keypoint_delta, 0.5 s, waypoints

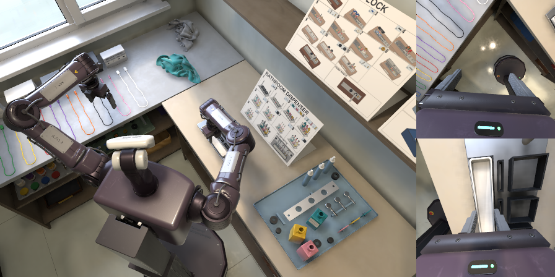R -51 1369 824, 0 100 1, 85 0 52, 39. L -541 1038 833, 0 100 0, 94 0 -35, 110. Base. Camera 2190, -5 86 52, 100 6 0

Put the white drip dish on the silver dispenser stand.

R503501501509499504492499493 L500500500499500499499500499
